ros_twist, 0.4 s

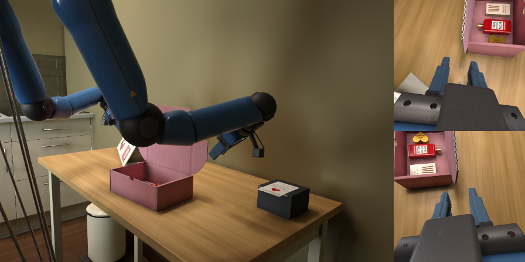R 541 -234 180, 15 71 -69, 98 -1 21, 34. L 546 210 179, 14 -71 -69, -98 0 -21, 34. Base. Camera -188 -764 390, 75 64 -16, 65 -76 3

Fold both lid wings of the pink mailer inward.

right_twist: {linear: {x: 0.002, y: 0.059, z: -0.005}, angular: {x: -0.01, y: 0.12, z: 0.00}}
right_gripper: {position: 0.000}
left_twist: {linear: {x: -0.002, y: -0.060, z: -0.006}, angular: {x: 0.00, y: 0.13, z: 0.00}}
left_gripper: {position: 0.000}
cmd_vel: {linear: {x: 0.000, y: 0.000}, angular: {z: 0.000}}
